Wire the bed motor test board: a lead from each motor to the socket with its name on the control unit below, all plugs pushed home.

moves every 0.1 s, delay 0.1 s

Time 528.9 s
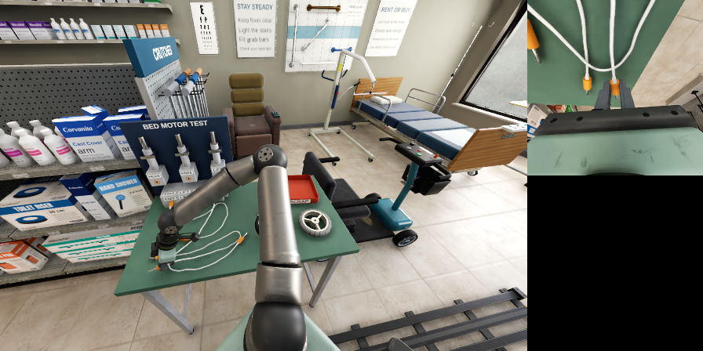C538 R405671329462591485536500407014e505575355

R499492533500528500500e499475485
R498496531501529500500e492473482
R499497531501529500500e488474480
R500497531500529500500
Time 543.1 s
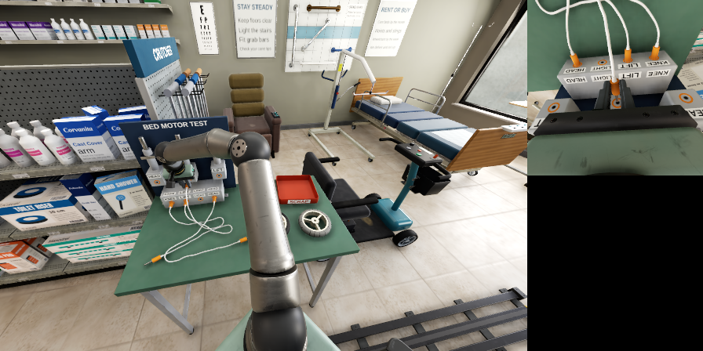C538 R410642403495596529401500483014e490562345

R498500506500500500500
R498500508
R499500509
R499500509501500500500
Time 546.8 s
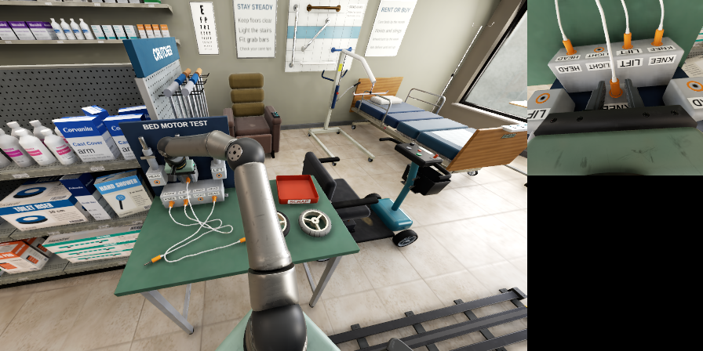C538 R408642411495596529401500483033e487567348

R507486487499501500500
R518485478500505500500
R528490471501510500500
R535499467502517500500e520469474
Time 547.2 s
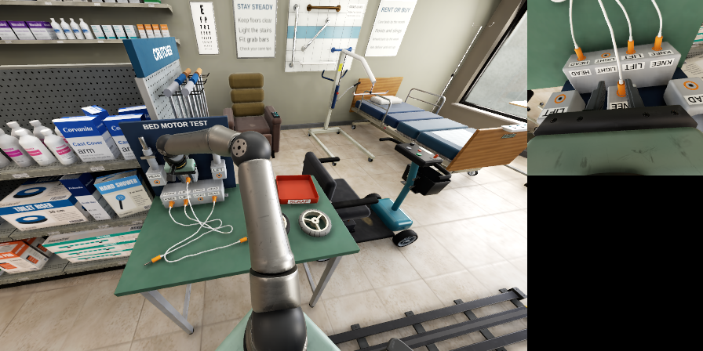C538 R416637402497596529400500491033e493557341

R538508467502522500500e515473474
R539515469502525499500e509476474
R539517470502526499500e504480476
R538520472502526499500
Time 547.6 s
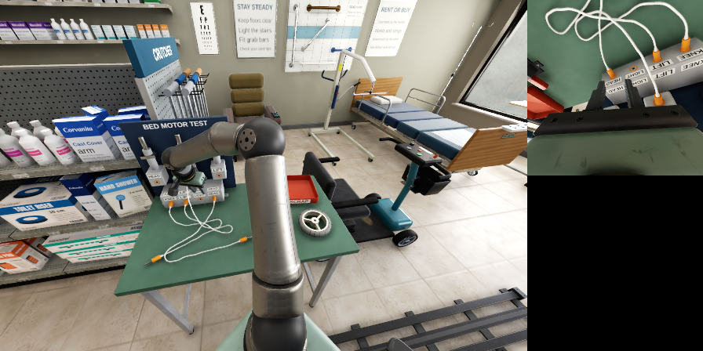C538 R432642388509594532404500527033e498546330

R539521472502526499500
R538522472502525499500
R538523473502525498500e499493490
R538523473501526498500e499496494
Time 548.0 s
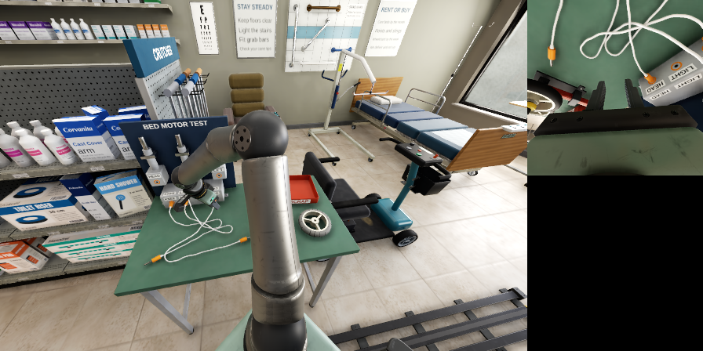C538 R450652376523593529421500562033e497541323

R538524472501526498500e499498496
R537524471501525498500e498499498
R536524472501523498500e499500500
R534524474501517498500e500501501
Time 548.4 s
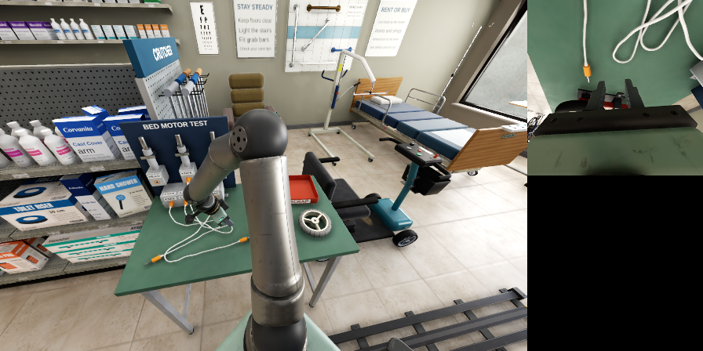C538 R466663363534592520450500587033e497541321

R531523477500511499500
R521519483500505500500
R512513490
R505507496
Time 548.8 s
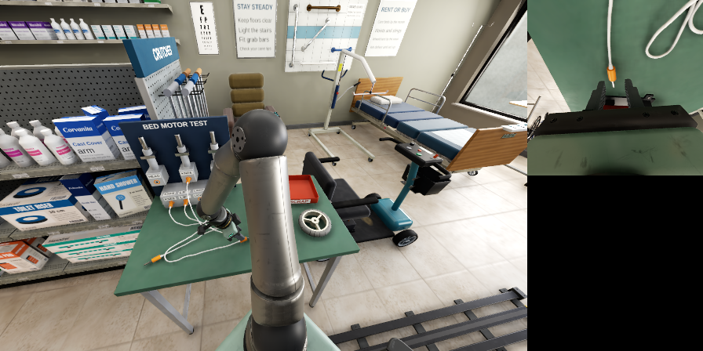C538 R476671356537591517459500591033e497541322

R502502499
hold
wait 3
R499500500
hold
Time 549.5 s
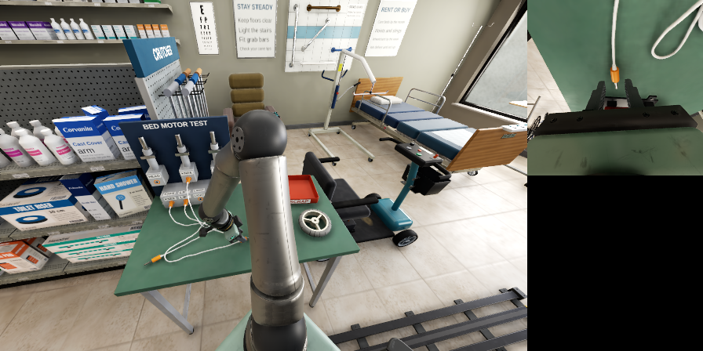C538 R477671355537591517459500591033e497541322

hold
R500501501
R500508501
R500516501500501500500
R500517500
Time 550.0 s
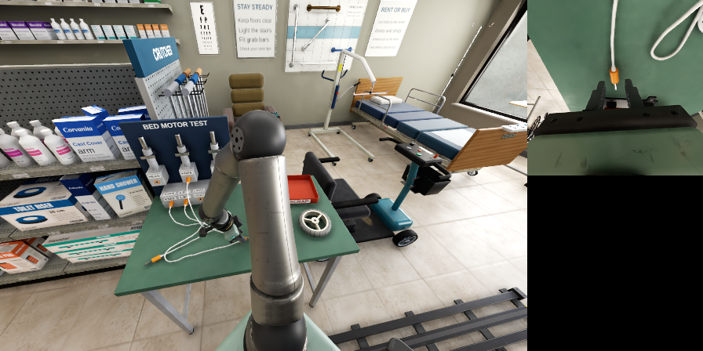C538 R476674356537591517459500591033e495543325

R499512500
R500506499
hold
hold
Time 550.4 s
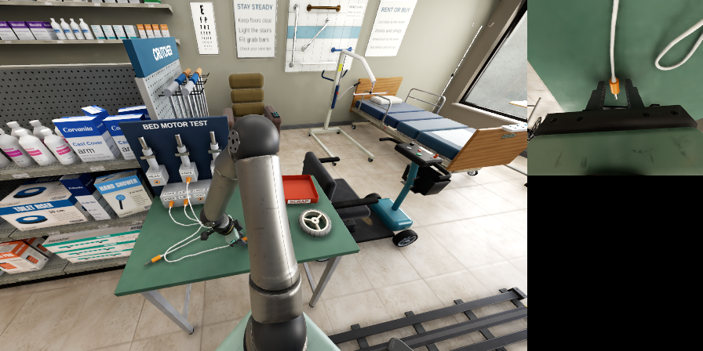C538 R476678355537591517459500591033e494545328

R500500500500500500467
hold
hold
hold
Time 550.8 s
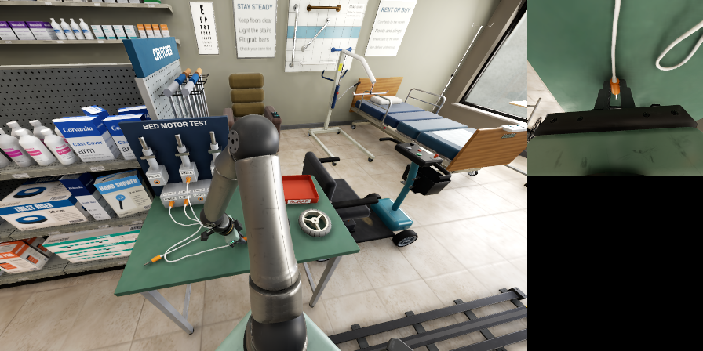C538 R476678355537591517459500591014e494545328

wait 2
R496493501
R490485502500499500500e504494493
R479479505500498500500
R468476507500495500500
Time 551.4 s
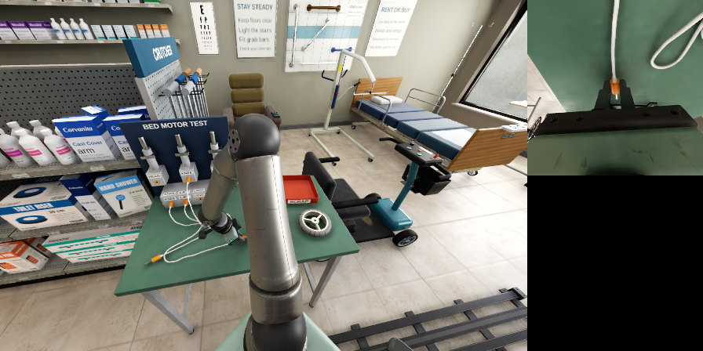C538 R473674356537591517458500591014e495543325

R459476509500490500500
R455478510500485500500
R452480511500482500500e491503502
R451481511500480500500
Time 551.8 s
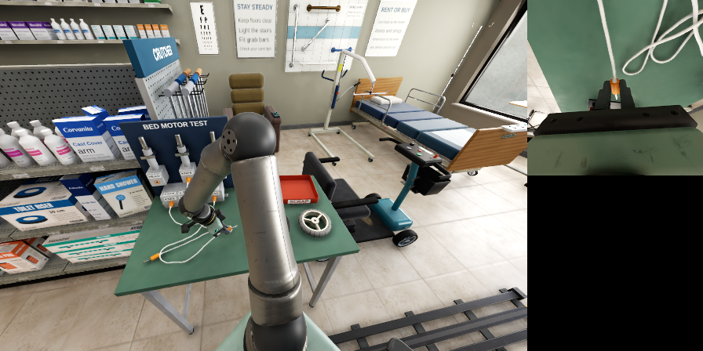C538 R455664360534591523443500582014e490543324

R452482511500479500500
R451483510500478500500
R450484511500478500500e488508507
R450485512500479501500e489510510
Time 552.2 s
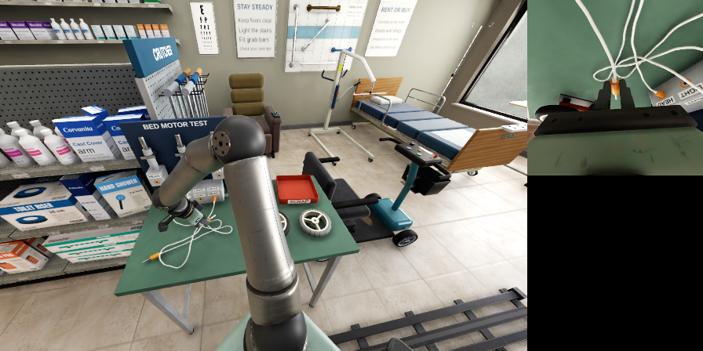C538 R433656365525591532420501560014e485546326

R451485512500479501500e488510509
R451485512501479500500e486511510
R450486513501479500500e486514511
R450486515500478501500
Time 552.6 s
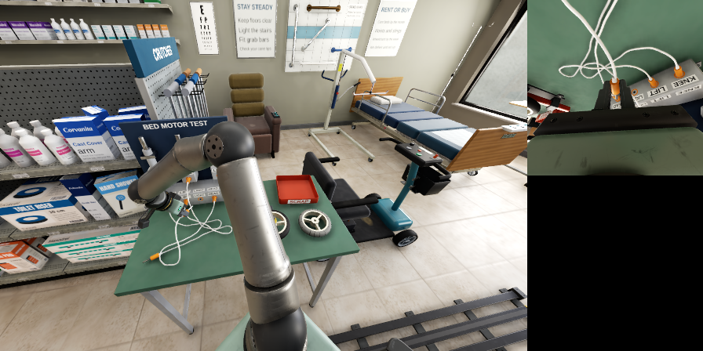C538 R411649370513591539405501531014e479552331

R452487518500478501500
R453488520500479500500
R454490524500481500500e482524516
R457492527501484501500e481527516
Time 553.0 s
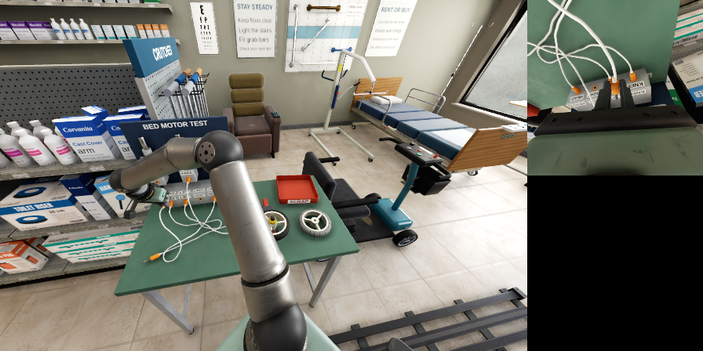C538 R390643378500592540400501499014e471560336

R464495532501488501500e480528514
R472498533500492500500e480528511
R483501528e485522508
R492502520
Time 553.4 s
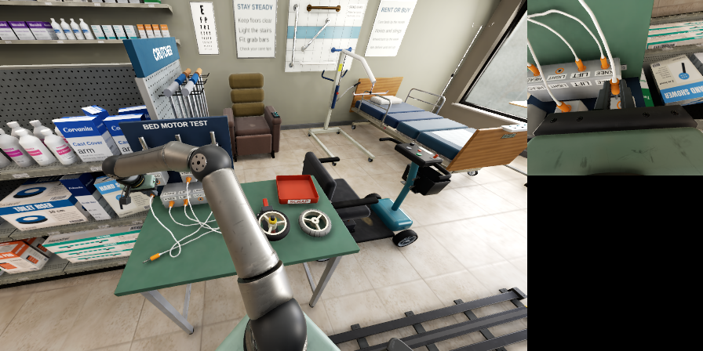C538 R375642392494592539401500483014e463572341

R497501510501500501500
hold
hold
hold
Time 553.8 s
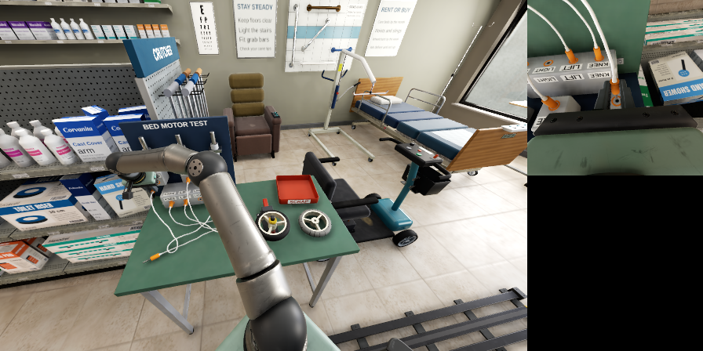C538 R374642396493591540401500483014e462574342

R500500502
R499500504500499500500
R499500505
R499500506
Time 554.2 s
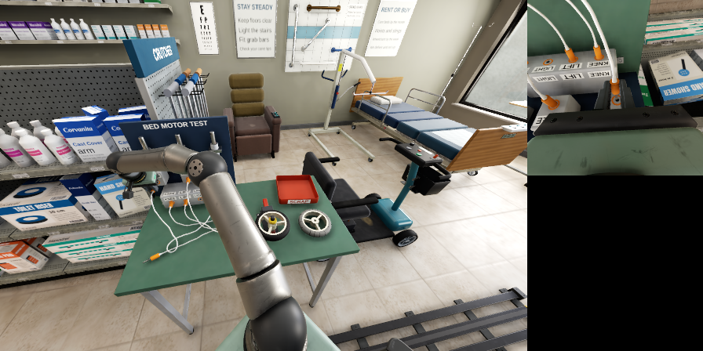C538 R374642397493591540402500482014e462574342

R499500506
R498500507
R499500509501500500500
R500500510
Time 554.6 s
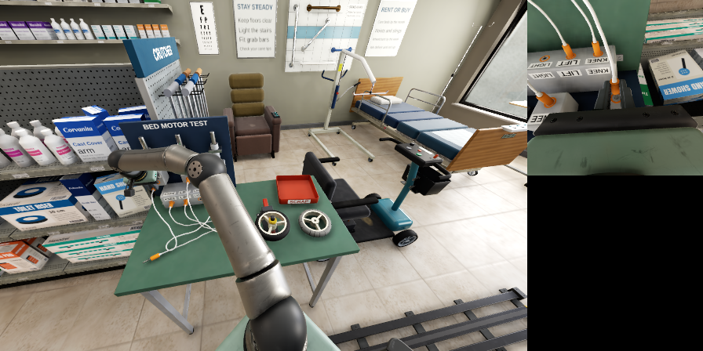C538 R373642400493591540402500482014e461576343

R500499511502500500500
R500499514
R501499516
R501499516503501501500
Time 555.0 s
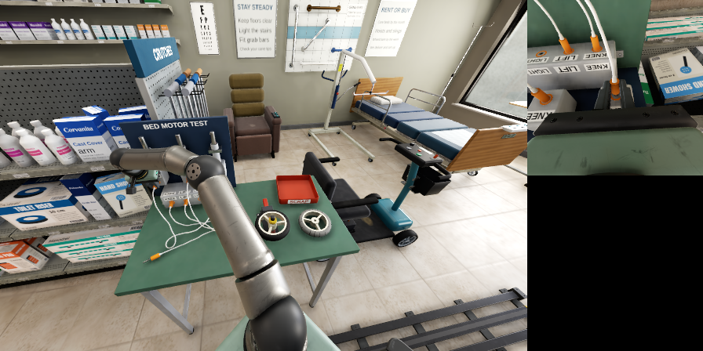C538 R373642403493591540402500482014e459579344

R501499520504501501500
R501499523
R501499524505500501500
R502499522
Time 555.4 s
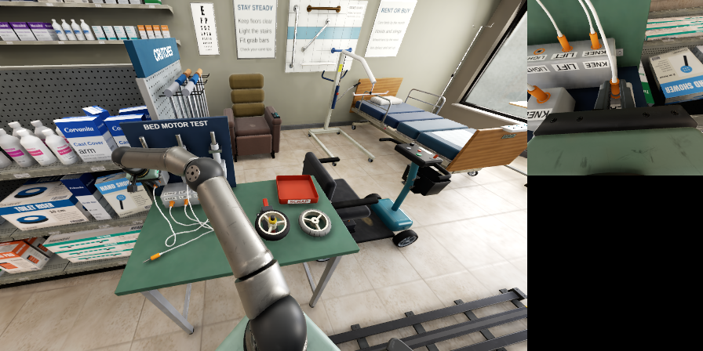C538 R373642406493592540402500482014e458580345

R503499519505501501500
hold
hold
R501499512504501501500
R500499506502501500500
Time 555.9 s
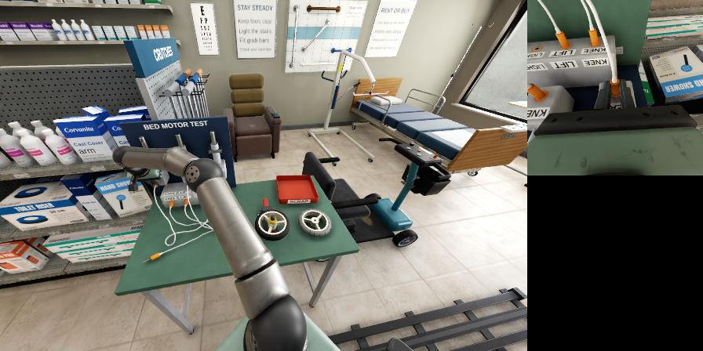C538 R372642406492591540402500481014e458580345

R500500502501501500500
R500500499
R500500499500501500500
hold
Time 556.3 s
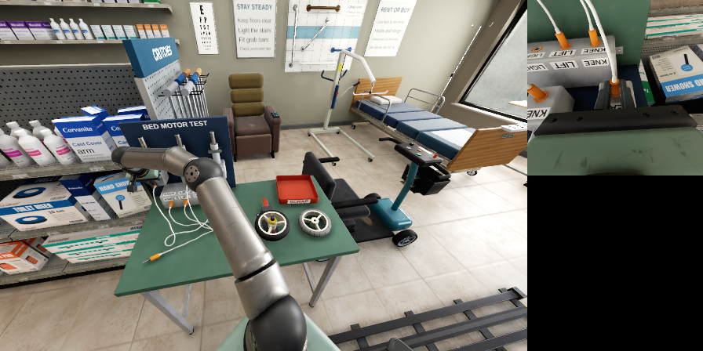C538 R372643405492591540402500482014e458580343

hold
R500500499500500500519
hold
hold
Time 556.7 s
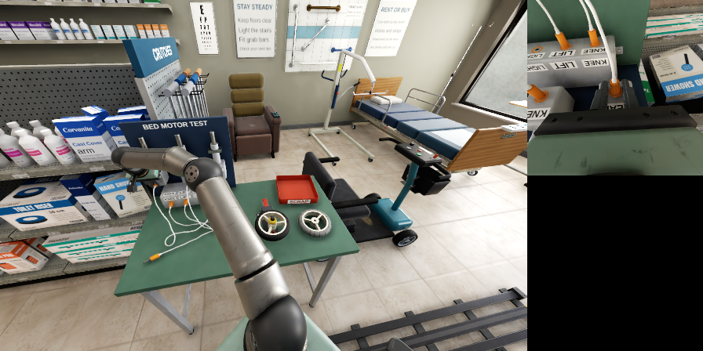C538 R372643405492591540402500482033e458580343

hold
R500498499
R501492495
R503487489500498500500e508490500
R506485478500492500500
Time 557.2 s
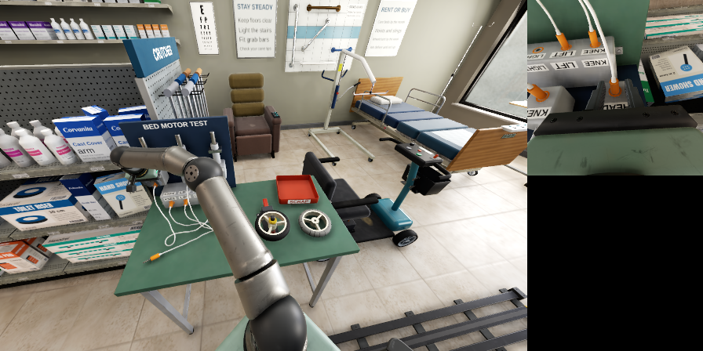C538 R372640403492591540402500482033e460577343

R508489468500484500500
R508496465500478500500
R507505468499474500500
R506510471499473500500e529492507
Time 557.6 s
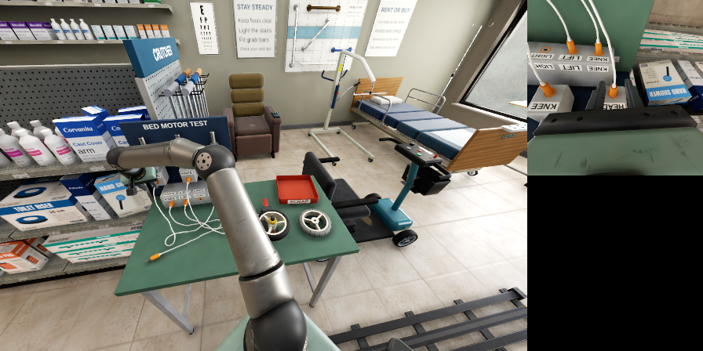C538 R376637390482591537410500456033e473566343

R506511473500473500500e527497509
R506513474500472500500e524501510
R506514473499472500500e523504511
R506515474499473500500e521508512
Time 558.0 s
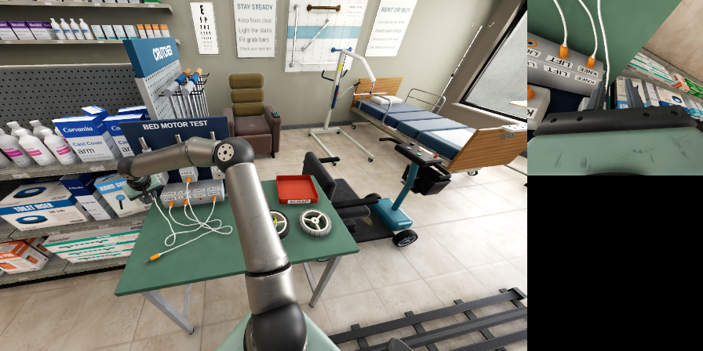C538 R378642378468591527436500423033e484566347

R507516474500473500500e519512514
R507517474500473500500
R507517474499473500500
R507517475499472500500
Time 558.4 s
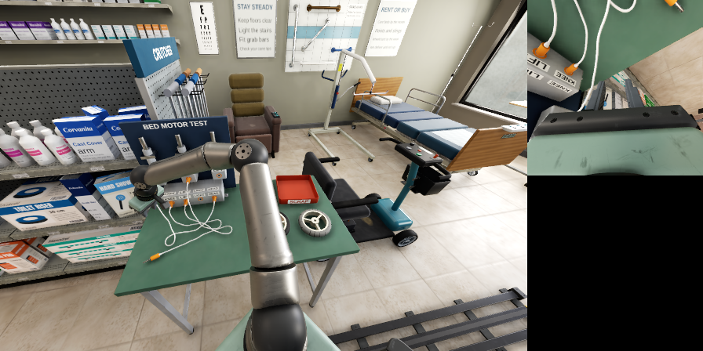C538 R381649366460591512472500404033e492572353

R508517475500472500500
R508517474500473500500e510526515
R507517474500473500500e508528515
R509518475500472500500e505527513
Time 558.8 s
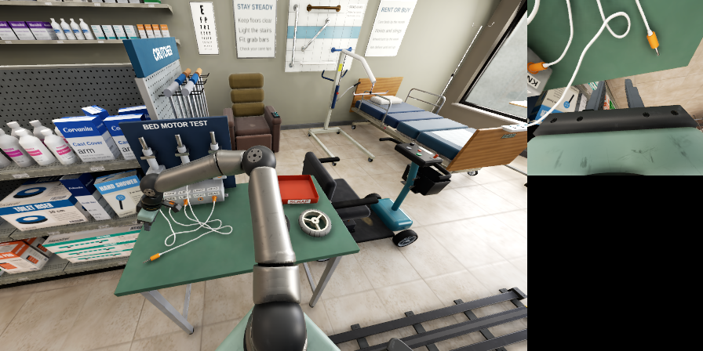C538 R385657355459591494514500401033e497582359

R509519473500473500500e503528512
R510523470500477500500
R510525471500482500500
R508521477500490499500
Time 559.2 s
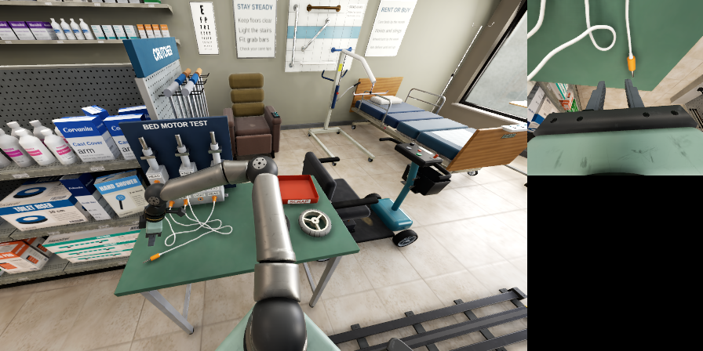C538 R389666342464591480550500413033e498592363

R505515486
R503508494499499500500
R501502498
R500500500500500500500
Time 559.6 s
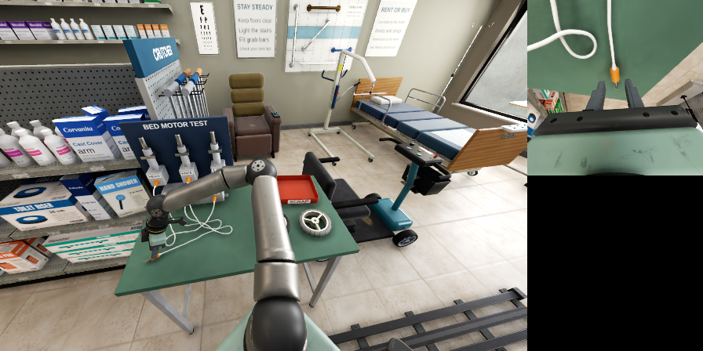C538 R391672337466591477555500417033e497594363

hold
R500502500
R500509501
R500515500
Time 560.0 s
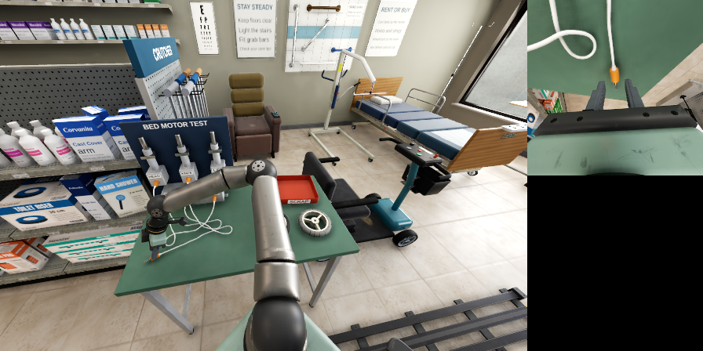C538 R391672337466591477555500417033e497594363

R499516500
R499512500e498508502
R500507501e500507502
hold
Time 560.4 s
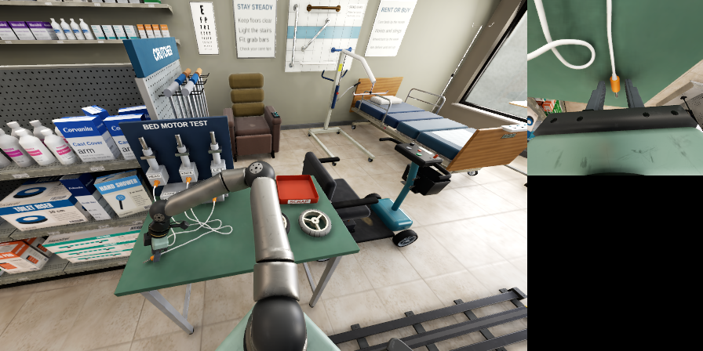C538 R391678337466591477555500417033e496597364

R501500500
R501500500500500500467
R500500500
hold
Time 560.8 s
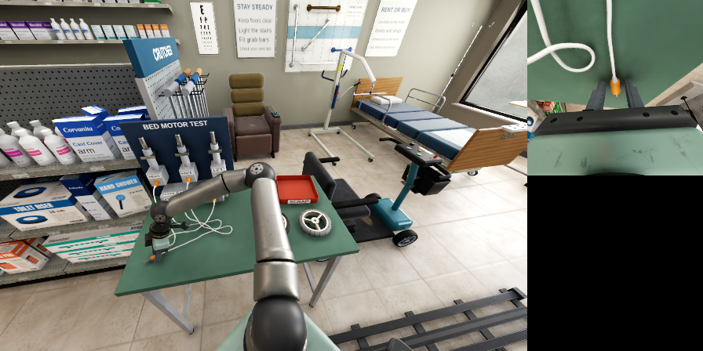C538 R391679337466591477555500417015e496598364

hold
hold
hold
R503492503
R507483507500501500500
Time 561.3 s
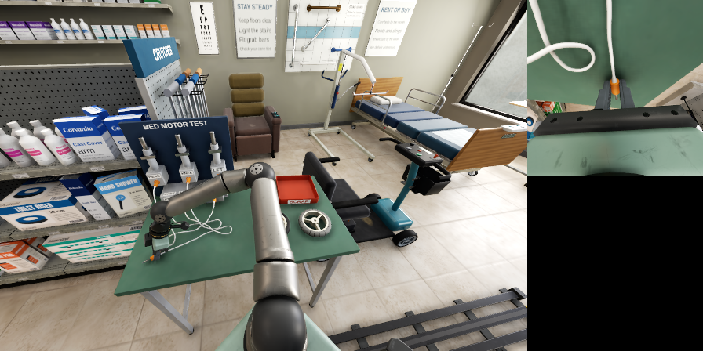C538 R391677338466591477555500417014e497597364

R515476516500507500500
R522473524500513500500
R525475528500520500500e534475491
R524479528500525500500
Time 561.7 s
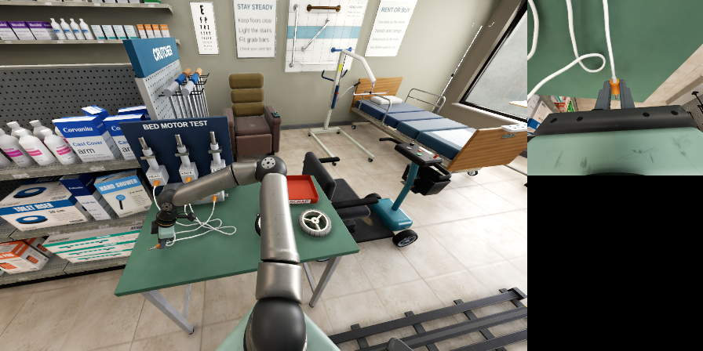C538 R400666347462591485538500408014e509587361

R524483527500528500500
R523485527500528500500
R523486527500528500500e516468480
R524486527500528499500e513469479
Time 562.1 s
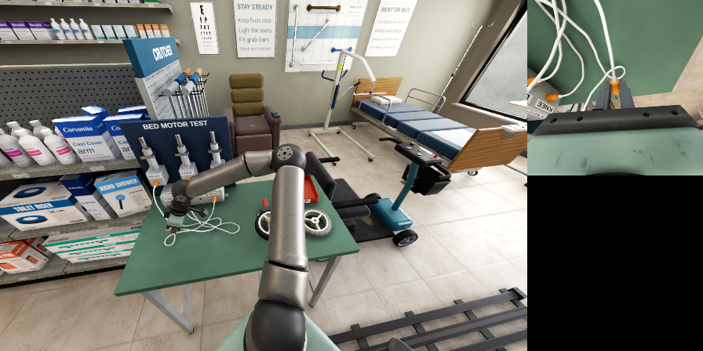C538 R410659359459591502496500400014e518572353

R525486527500528499500e509469477
R524487527500529500500e506470476
R524488527500529500500
R525488527500528500500
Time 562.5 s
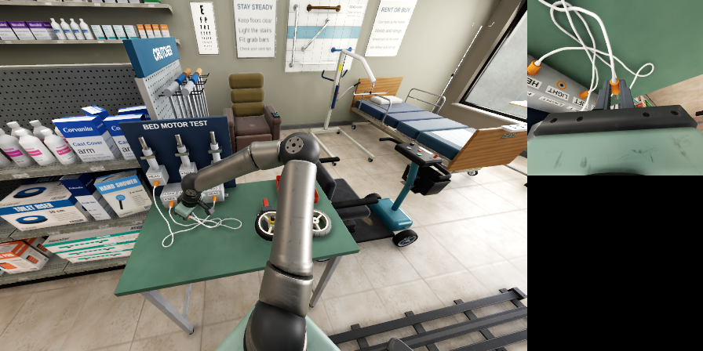C538 R421654371464591519454500411014e521559343

R525487527500528500500
R525488528500528500500e496481481
R524488529500528499500e494485484
R524488529500529499500e492487487
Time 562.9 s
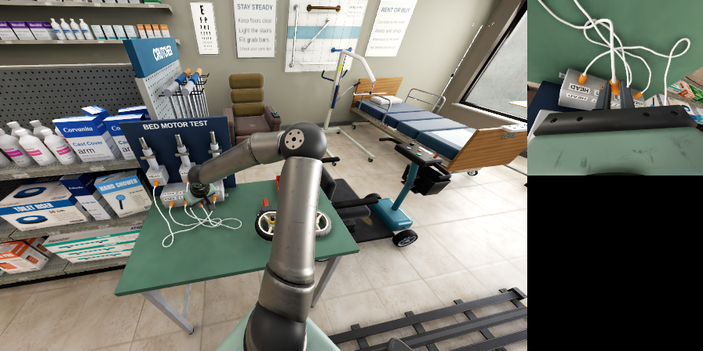C538 R432648383475591532421500439014e520550334

R524489530501529500500e491490490
R525489533501527500500
R523490537500522500500
R520492539500516500500
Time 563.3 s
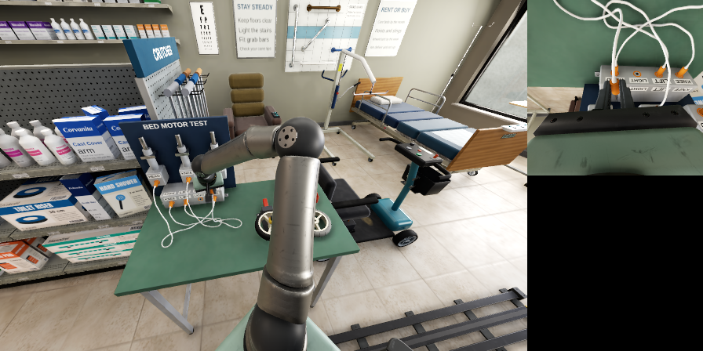C538 R443643398489591540403500475014e517548332

R512496532500509499500
R504499521e501510512
R500500511
hold
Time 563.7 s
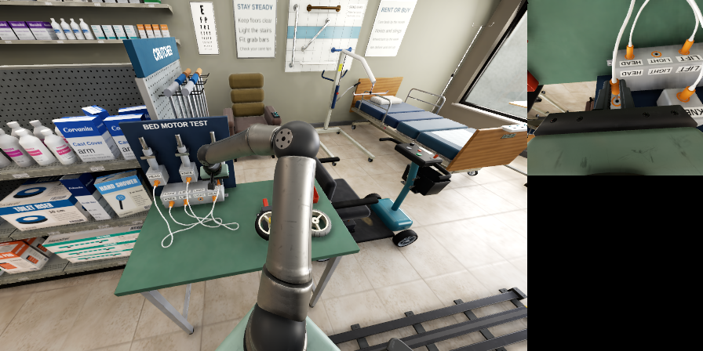C539 R446642408493591540402501482014e517552336

R500500500
hold
hold
hold
R499500501500501501500
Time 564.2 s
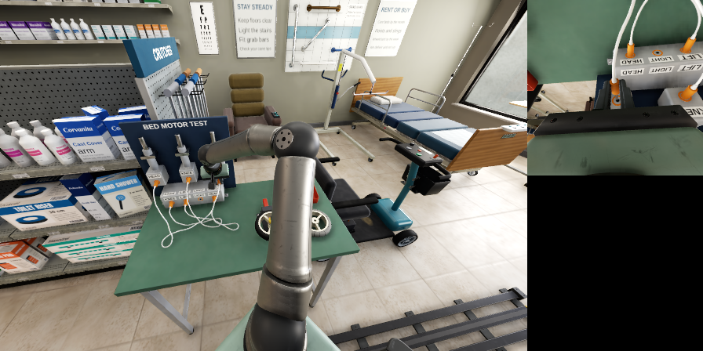C538 R446642409493591540402501482014e517552336

R498500503
R498500505500500500500
R499500505
R499500506
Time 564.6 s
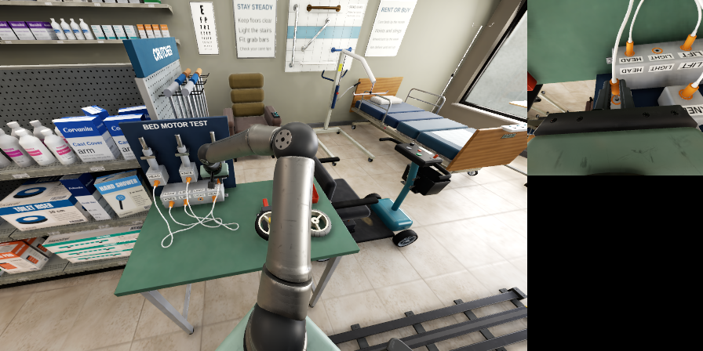C538 R445642410493591540401500483014e516553337

R499500508
R499500509
R499500509501500500500
R499500510
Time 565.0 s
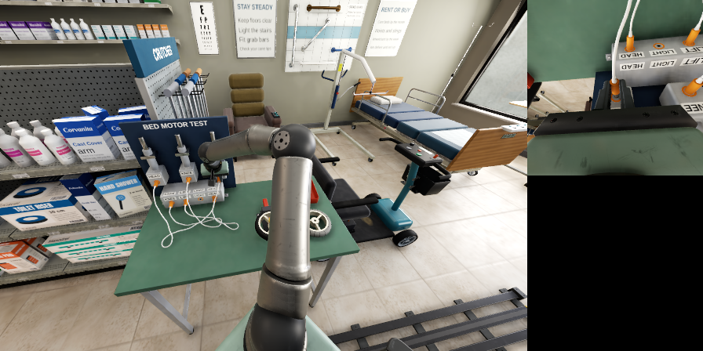C538 R445642413493591540401500483014e515555340

R499500513502500500500
R499500513
R499500514502500501500
R498500518503500501500
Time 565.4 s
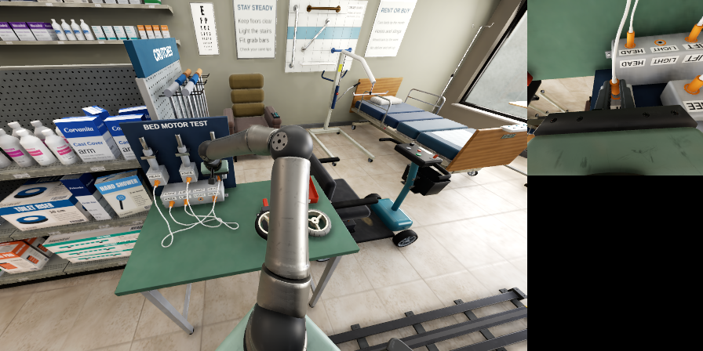C538 R444642416493591540402500483014e515556342

R498500520
R499499517504500501500
R499499516
hold
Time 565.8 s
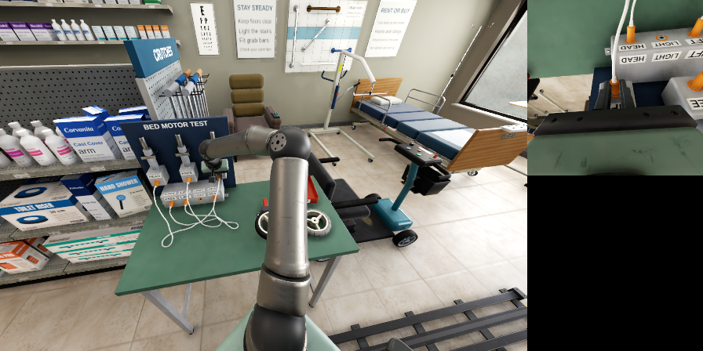C538 R444643419493591540402500482014e514558343

hold
R499499510503500501500
R499499505502500500500
R499500501501500500500
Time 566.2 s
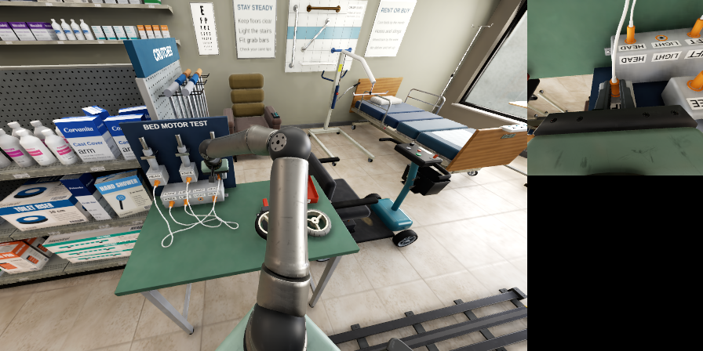C538 R444643418493591540402500482014e514557342

R500500499500500500500e503501500
R500500498
hold
hold
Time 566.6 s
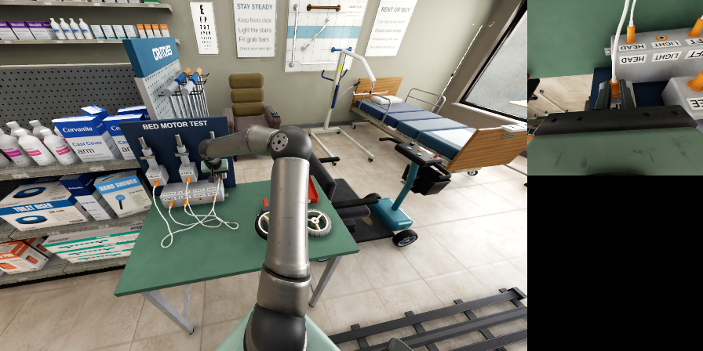C538 R444642418493591540402500482014e515557342

R500500499500500500500
hold
hold
hold
R500500500
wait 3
R500500500500500500526
hold
hold
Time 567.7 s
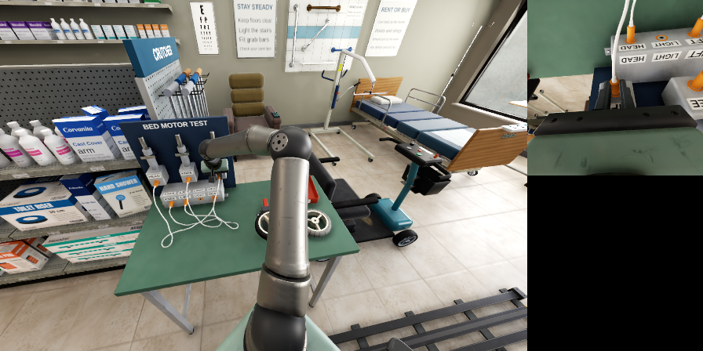C538 R444642418493591540402500483040e515557342

hold
R500498499
R501492495
R502485489
